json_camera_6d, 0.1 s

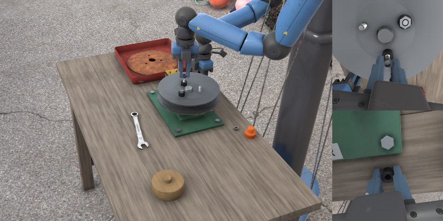R 149 -117 1837, -1 81 58, -43 -53 73, 23. L 68 -139 1613, 0 81 59, -100 5 -7, 16. Base. Camera 994, 1 -81 -58
{"right": {"position": [0.149, -0.117, 1.837], "rotation": [-0.904, 0.242, -0.353, -0.427, -0.529, 0.733], "gripper": 0.023}, "left": {"position": [0.068, -0.139, 1.613], "rotation": [0.080, 0.584, -0.808, -0.997, 0.046, -0.065], "gripper": 0.016}, "base": [0.000, 0.000, 0.000]}

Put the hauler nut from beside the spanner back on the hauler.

{"right": {"position": [0.149, -0.117, 1.837], "rotation": [-0.904, 0.241, -0.353, -0.428, -0.529, 0.733], "gripper": 0.000}, "left": {"position": [0.068, -0.130, 1.619], "rotation": [0.080, 0.585, -0.807, -0.997, 0.045, -0.066], "gripper": 0.000}, "base": [0.000, 0.000, 0.000]}
